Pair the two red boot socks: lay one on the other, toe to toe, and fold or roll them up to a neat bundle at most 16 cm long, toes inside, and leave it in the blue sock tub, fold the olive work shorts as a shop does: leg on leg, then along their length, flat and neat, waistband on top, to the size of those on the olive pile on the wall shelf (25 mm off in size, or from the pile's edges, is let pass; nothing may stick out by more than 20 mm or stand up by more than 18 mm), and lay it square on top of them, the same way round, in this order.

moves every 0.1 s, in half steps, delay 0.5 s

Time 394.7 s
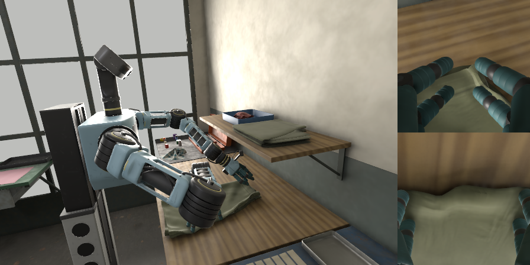C515 R496643436500600500412500452112t519434631i519566631m481566631r481434631e496573361 L552625484574567495493500400022t519519631i519481631m481481631r481519631e465555538

R501466497
R502450496499500498500
R505446497t500499500
R509448503497502499500
R514452510498506501500
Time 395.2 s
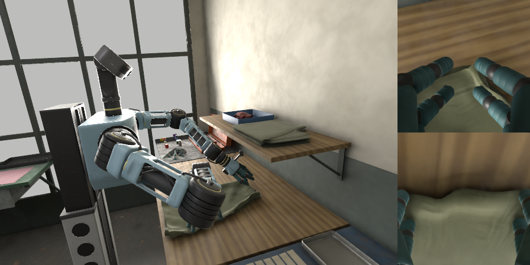C515 R496643435500600500412500452112t519434631i519566631m481566631r481434631e496572360 L552625484574567495493500400022t519519631i519481631m481481631r481519631e465555538

R518454517500510500500
R523456521500512500500
R525458524500514500500
R525458524500512500500
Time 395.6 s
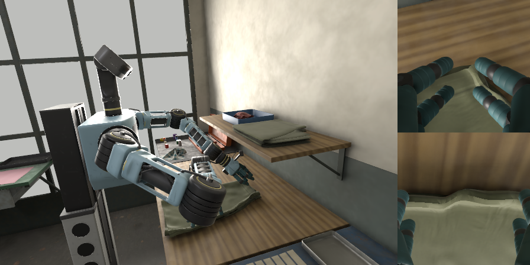C515 R497635435501600500412501452112t519434631i519566631m481566631r481434631e497570359 L552625484574567495493500400022t519519631i519481631m481481631r481519631e465555538

R525458524500512500500
R524460523500512500500
R516472518
hold
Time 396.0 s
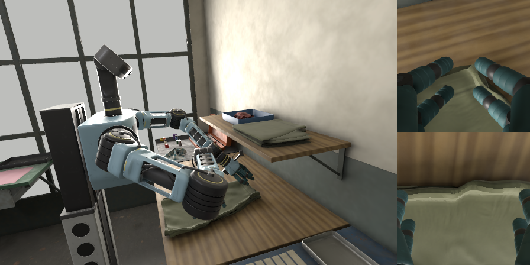C515 R500628437500600500410500457112t519433631i519566631m481566631r481434631e498567361 L552625484574567495493500400022t519519631i519481631m481481631r481519631e465555538

R502494503
hold
hold
hold
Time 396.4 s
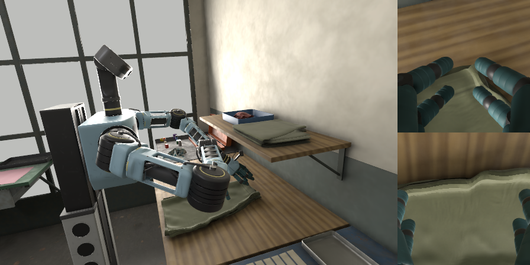C515 R505621441500600500407500464112t519433631i519566631m481566631r481434631e501565365 L552625484574567495493500400022t519519631i519481631m481481631r481519631e465555538

L484498505495490503500t500505500i500494500m500494500r500506500
L472496509490480507500t500517500i500482500m500482500r500518500
L463496512485472510500t500528500i500471500m500471500r500529500
L459496514483468511500t500536500i500463500m500463500r500537500
L458496513483468511500t500530500i500469500m500469500r500531500
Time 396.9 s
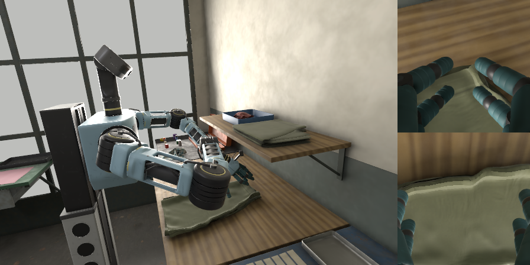C515 R506620442500600500406500465112t519433631i519566631m481566631r481434631e501565366 L552625484574567495493500400022t519519631i519481631m481481631r481519631e465555538

L458496513483468511500i500478499m500478499r500521500e492498513
Re503492501 L460496512483468511500t500510499i500487499m500488499r500513499
L460494512483468511500i500494499m500494499
L458494513483468511500
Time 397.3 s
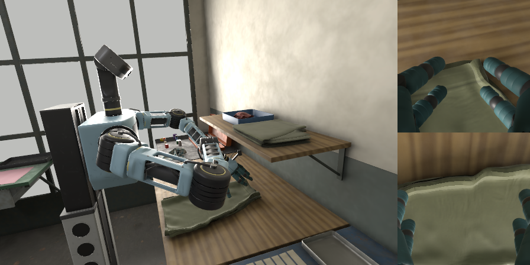C515 R506620442500600500406500465112t519433631i519566631m481566631r481434631e501565366 L548624485572569498501496400049t519533632i519468632m481468632r481532631e464555540

L459496514485468510500
L460496512485468510500
L460496512483468511500
L460496512483468511500
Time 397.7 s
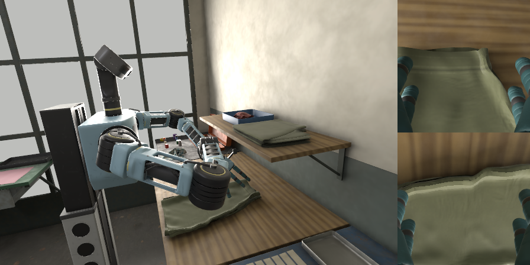C515 R506620442500600500406500465112t519433631i519566631m481566631r481434631e501565366 L542624487568573503520486403111t519563632i519437632m481437632r481563632e462555542

L458494513483468511500
L459496514484468513500
L459494514484468513500
L460496512484468513500
